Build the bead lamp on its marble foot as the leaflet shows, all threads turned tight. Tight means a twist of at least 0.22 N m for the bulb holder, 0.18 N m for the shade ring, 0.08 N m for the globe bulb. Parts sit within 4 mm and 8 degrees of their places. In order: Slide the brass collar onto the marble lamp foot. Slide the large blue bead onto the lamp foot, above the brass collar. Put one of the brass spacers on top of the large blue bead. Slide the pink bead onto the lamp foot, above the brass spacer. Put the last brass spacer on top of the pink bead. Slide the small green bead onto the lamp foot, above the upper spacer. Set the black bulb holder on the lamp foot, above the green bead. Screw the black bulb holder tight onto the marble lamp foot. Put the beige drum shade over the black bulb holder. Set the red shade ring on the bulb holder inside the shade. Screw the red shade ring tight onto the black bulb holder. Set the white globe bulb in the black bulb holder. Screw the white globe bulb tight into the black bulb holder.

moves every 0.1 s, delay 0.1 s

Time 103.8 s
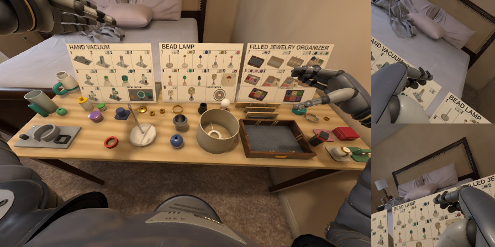C553 R581555320410529533519458589096t515488623i521606624m504606625r487607622l472604602e611615233 L450521343568537564568503426096t515512623i521394624m504394625r487393622l472396602e376559283

hold
R506500498499503499500
R514500496497507498500
R526500492494512497500
R537500489491518495500
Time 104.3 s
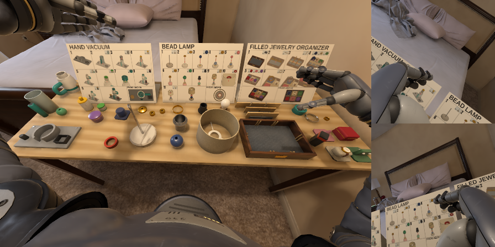C553 R585555319413532538525461589096t515488623i521606624m504606625r487607622l472604602e613614231 L450521343568537564568503426096t515512623i521394624m504394625r487393622l472396602e376559283

R544500487490521495500
R546499487489521495500
R546500488488521496500
R546500489488522496500
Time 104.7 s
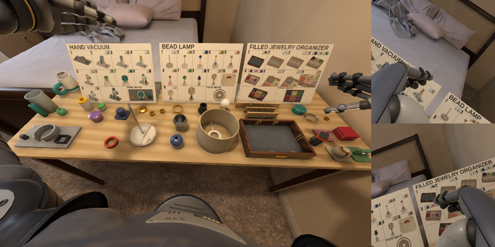C553 R605556314431546556549472583096t515488623i521606624m504606625r487607622l472604602e619608221 L450521343568537564567503426096t515512623i521394624m504394625r487393622l472396602e376559283

R547500489487522497500
R548500488487522498500
R548501488487522499500
R548501489486521500500
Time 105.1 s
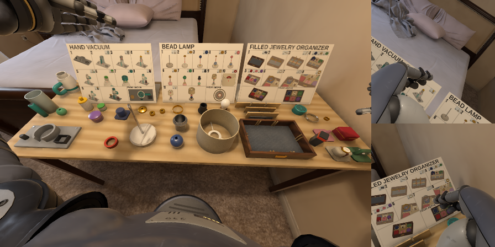C553 R626557310453559566573484566096t515488623i521606624m504606625r487607622l472604602e626599215 L450521343568537564568503426096t515512623i521394624m504394625r487393622l472396602e376559283

R549501490486521501500
R548501490487520502500
R540501491489517502500
R528500494492512502500
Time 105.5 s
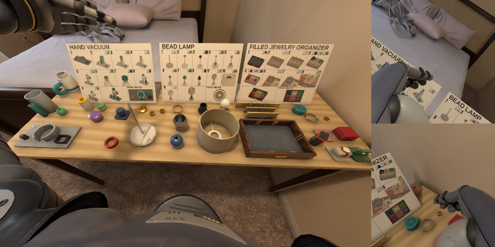C553 R648557305471571564590497544096t515488623i521606624m504606625r487607622l472604602e632589213 L450521343568537564568503426096t515512623i521394624m504394625r487393622l472396602e376559283

R516500497496507501500
R506500499
hold
hold
B501500500
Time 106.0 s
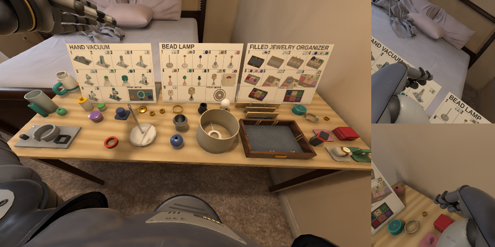C553 R654557304476574563593500536096t515488623i521606624m504606625r487607622l472604602e634584212 L450521343567537564568503426096t515512623i521394624m504394625r487393622l472396602e376559283

B508500500
B521500500
R501502503499500500500 B535500500
R501503505 B547500500
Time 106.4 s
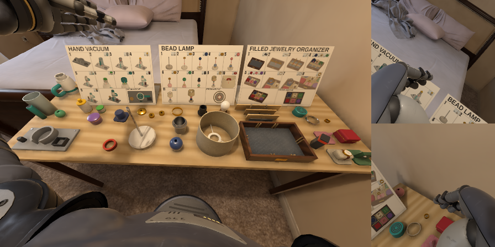C553 R654557304476574563593500536096t515488623i521606624m504606625r487607622l472604602e634584212 L450520343567537564568504426096t515512623i521394624m504394625r487393622l472396602e376559283

B555500500
B560500500
B560500501
B558500501
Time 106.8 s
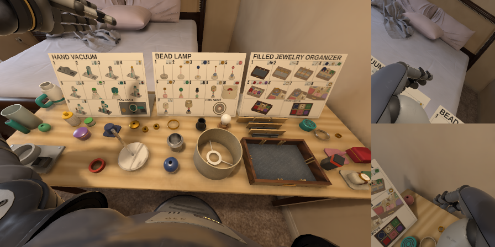C553 R654558304476574562593500536096t515488623i521606624m504606625r487607622l472604602e633584209 L450521343567537564568503426096t515512623i521394624m504394625r487393622l472396602e375559280

B552500500
B543500500
B530500500
B516500500
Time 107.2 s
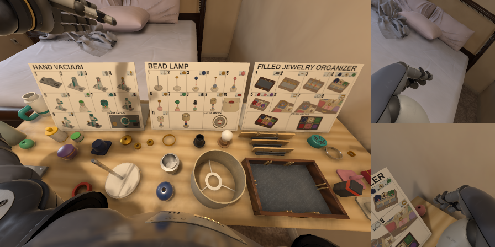C553 R654558304476575562593500536096t515488623i521606624m504606625r487607622l472604602e633583210 L450521343567538563568503426096t515512623i521394624m504394625r487393622l472396602e376558281

hold
hold
hold
hold
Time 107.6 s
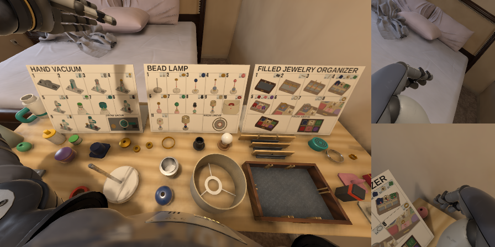C553 R654557304476574563593500536096t515488623i521606624m504606625r487607622l472604602e634584213 L450520343568537564568503426096t515512623i521394624m504394625r487393622l472396602e376559284

hold
Rm500499500
Ri498500500m500485500r500492501l500499501
Ri496500500m500453485r500462496l502480507
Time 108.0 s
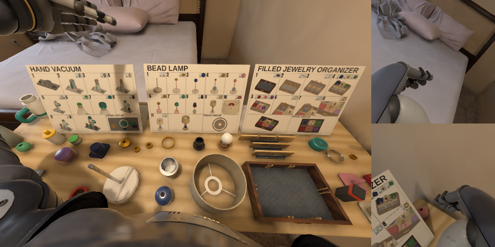C553 R654558304476574562593500536096t515488623i521606624m504605625r487606622l472604602e634584212 L450521343567537564568503426096t515512623i521394624m504394625r487393622l472396602e376559283

Ri495500500m501445465r502437471l505448498
Rm502459453r502447450l507438471
Ri498500500m502483465r502475452l505460452
Rr501496474l502487464
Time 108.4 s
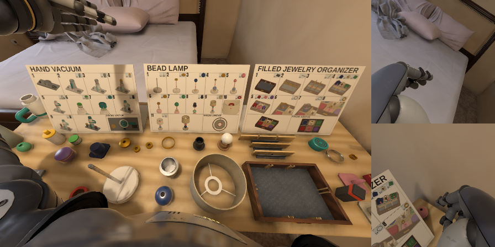C553 R654558304476574562593500536072t515488623i516604624m505546584r489540583l478542588e634584212 L450521343567537564568503426096t515512623i521394624m504394625r487393622l472396602e376559283

Rl500500483
Rr500500498
R502503501500501500500t500508501i500492501m500500499r500500498l500501497
R506509502500502500500t500512501i500489501
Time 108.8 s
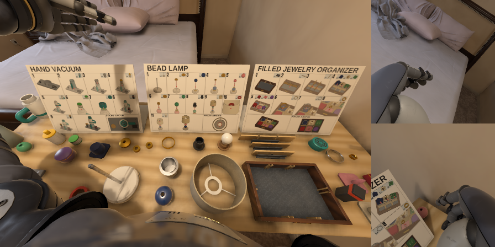C553 R654558304476574563593500535071t515488623i515605624m506543575r490540567l478538561e634584212 L450521343567537564568503426096t515512623i521394624m504394625r487393622l472396602e376559283

R511516506499507499500t500513501i500488501
R515521511498514497500t500513500i500488500
R516523515498518495500t500505501i500493501
R516525516498520492500t500515500i500484500m500500498r500501498l501500498
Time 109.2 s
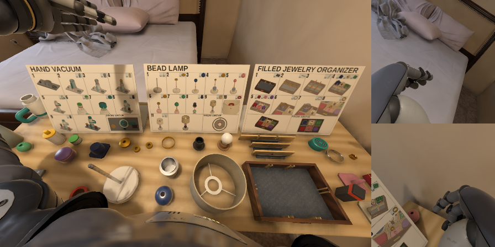C553 R660565307488576564598498521046t515505624i515588625m506543574r490540566l478539560e633585212 L450521343567537564568503426096t515512623i521394624m504394625r487393622l472396602e376559283

R515530516500517489500t500504500i500497500m499500500r500501500l501500500
R515536515502511486500t500514499i500488499m500500498r500500499l501500499e496508495
R516541511504503487500t500496500i500506500m500500501r500500501l500500501e489520490
R518544505505494492500t500495500e482530484
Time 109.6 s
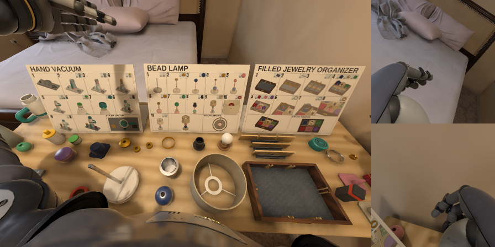C553 R668579314514575564598481501030t515515625i515578625m506544573r490540565l479539559e633584211 L450521343567537564568503426096t515512623i521394624m504394625r487393622l472396602e376559283

R520542499506488500500r500500501e482527481
R521535494505486509500
R522530492504485514500
R522527493503486515500
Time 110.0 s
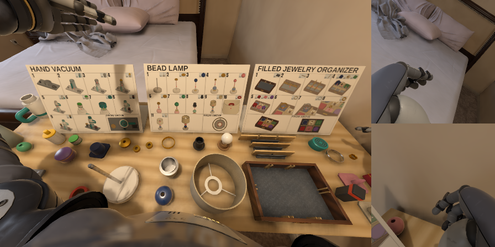C553 R675596314498571571597485517041t515508625i515585626m506543574r490540566l479539560e627593204 L449521343568537564568503426096t515512623i521394624m504394625r487393622l472396602e376559283

R520523495502490512500
R515517497501495508500
R508511499
R503504500
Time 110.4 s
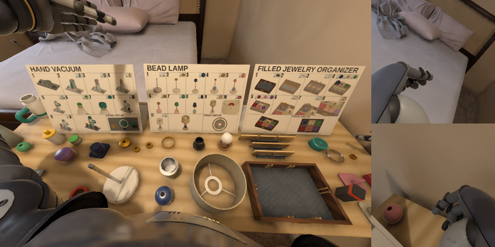C553 R682605312479567571596500529041t515508625i515586626m506543574r490540566l479539560e628590203 L449521343568537564568503426096t515512623i521394624m504394625r487393622l472396602e376559283

R501500500500500500500
hold
hold
R502502509500501500500
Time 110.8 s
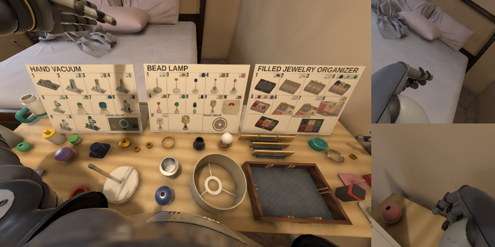C553 R683606312478567571596500529041t515508625i515586626m506543574r490540566l479539560e629590203 L450521343567537564568503426096t515512623i521394624m504394625r487393622l472396602e376559283

R504504519
R507507529500502500500
R509509534500503500500
R509509535500503500500
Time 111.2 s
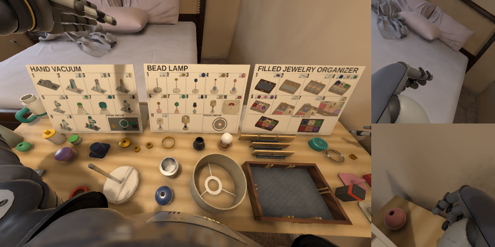C553 R685608322480567571596501527041t515508625i515586626m506543574r490540566l479539560e631588209 L450521343567537564568503426096t515512623i521394624m504394625r487393622l472396602e376559283

R508507533500503500500
R506506532
R504505531500499499500
R501504529500495499500
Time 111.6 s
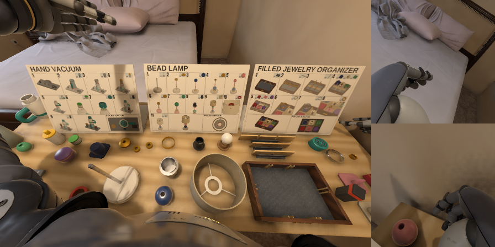C553 R688611336481567572597501525041t515508625i515586626m506543574r490540566l479539560e632588225 L450521343567537564568503426096t515512623i521394624m504394625r487393622l472396602e376559283

R500503526500492500500
R498502523500491500500
R497500521501491500500
R497500518501492500500
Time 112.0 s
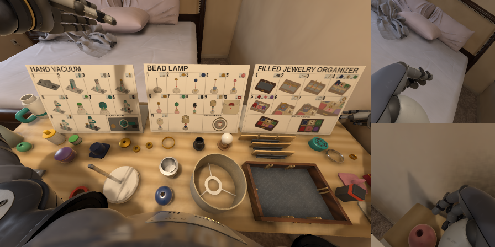C553 R688613347473567569593500536041t515508625i515586626m506543574r490540566l479539560e631589239 L450521343567537564568503426096t515512623i521394624m504394625r487393622l472396602e376559283

R497500514500493500500
R497500508
hold
R500500500500500500500
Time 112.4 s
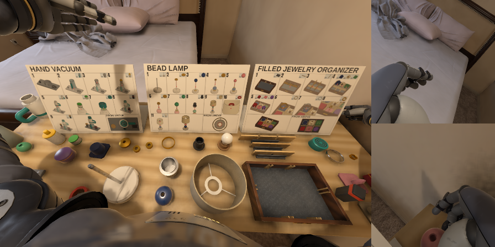C553 R686612352467567567590500544041t515508625i515586626m506543574r490540566l479539560e629587247 L450521343567537564568503426096t515512623i521394624m504394625r487393622l472396602e376559283

hold
R500500500
R500501499
R499507498
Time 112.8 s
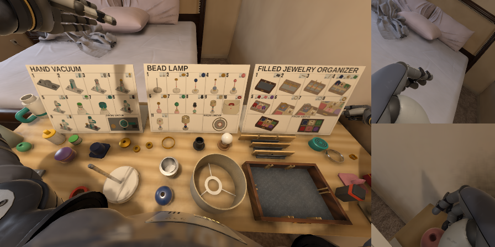C553 R686613352467567567590500544041t515508625i515586626m506543574r490540566l479539560e629587248 L450521343567537564568503426096t515512623i521394624m504394625r487393622l472396602e376559283

R499513498
R499518499
R500519499
R500516499
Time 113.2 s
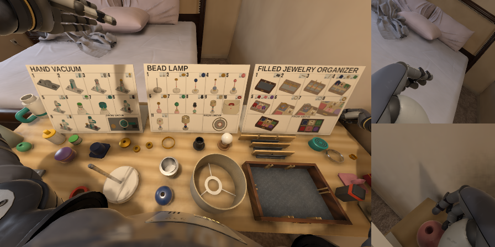C553 R686619351467567567590500544041t515508625i515586626m506543574r490540566l479539560e628589247 L450521343567537564568503426096t515512623i521394624m504394625r487393622l472396602e376559283

R500510499
R500505500
hold
hold
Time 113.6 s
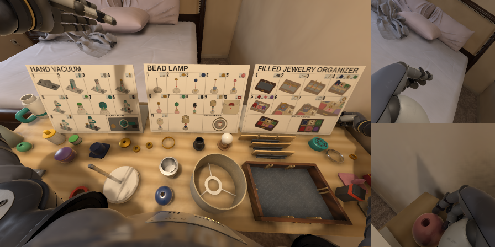C553 R686623351467567567590500544041t515508625i515586626m506543574r490540566l479539560e627591248 L450521343567537564568503426096t515512623i521394624m504394625r487393622l472396602e376559283

Rt500504500i500497500
Ri500496500
Rt500504500i500496500
Rt500503500i500496500
Rt500503500i500496500
Rt500503500i500495500
Rt500503500i499500500
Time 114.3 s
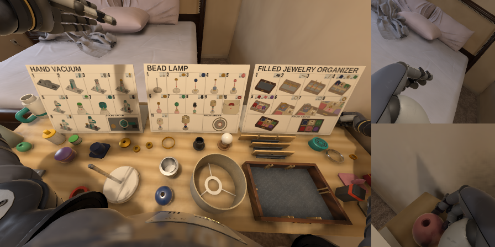C553 R686623351467567567590500544033t515514625i515579626m506543574r490540566l479539560e627591248 L450521343567537564568503426096t515512623i521394624m504394625r487393622l472396602e376559283

Rt500499500
Rt500504499i500495499
Rt500509499i501489499m500500497r500500497l500500497
Rt501513498i502486498l501500497
Rm500500497r500500497
Rt501514498i501486498m500500497r500500497l501501497
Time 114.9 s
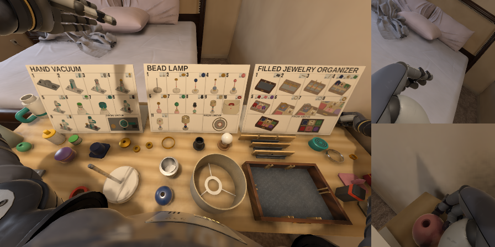C553 R686623351467567567590500544030t515516624i515577625m506544571r490540563l479539557e627591248 L450521343567537564568503426096t515512623i521394624m504394625r487393622l472396602e376559283

Rm500500497
Rm500500497r500500497l500500498
R500498500m500500497r500500497l500500498
R500494499
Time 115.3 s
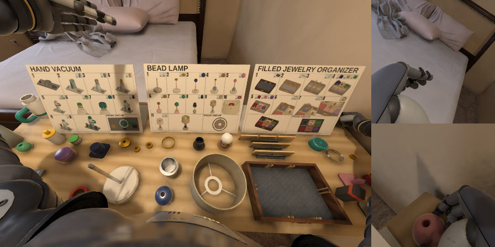C553 R686623351467567567590500544029t515516624i515577625m506544568r490540560l479540554e627591248 L450521343567537564568503426096t515512623i521394624m504394625r487393622l472396602e376559283

R501488497500501500500m500500497r500501497l500501498
R503486492500504500500
R504486486500506500500
R504488480500508500500m500501498r499501499l500501499e510495469
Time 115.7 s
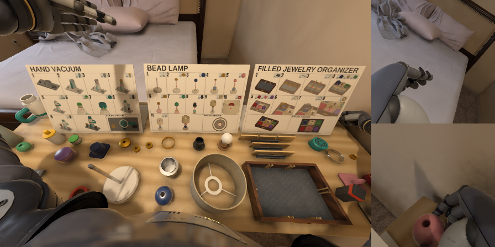C553 R687618349470567568592500540029t515516624i515577625m506544564r490541557l478541552e628590245 L450521343568537564568503426096t515512623i521394624m504394625r487393622l472396602e376559283

R503490476500510500500e510494464
R501491472500509500500
R500489469501507500500r500502499
R497488467501504500500
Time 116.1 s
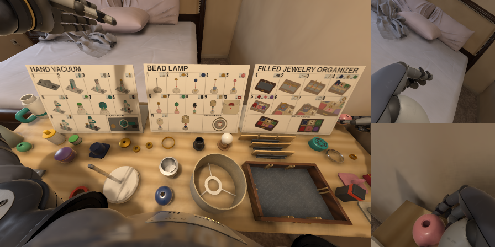C553 R688614338480567571596500527030t515516624i515577625m506545563r490542556l478542551e632588230 L450521343568537564567503426096t515512623i521394624m504394625r487393622l472396602e376559283

R494487465500501501500
R490483463500496501500e499495462
R485480463500492500500e492506464
R476481467500490500500
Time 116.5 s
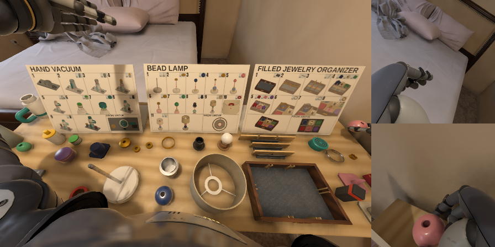C553 R685607323479567571596500528030t515516624i515577625m506545563r490543556l478542551e634584213 L450521343568537564567503426096t515512623i521394624m504394625r487393622l472396602e376559283

R467481475500489500500
R460483483500487501500
R455485488500485501500
R453486491500484500500
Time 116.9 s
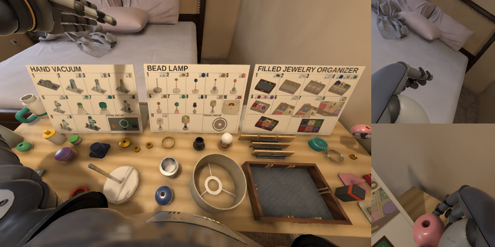C553 R670600313467567567590500544030t515516624i515577625m506545563r490543556l478542551e629588201 L450521343568537564568503426096t515512623i521394624m504394625r487393622l472396602e376559283

R453485492500484500500
R453485492500485501500
R453485492500485501500e495502491
R453484492500485501500
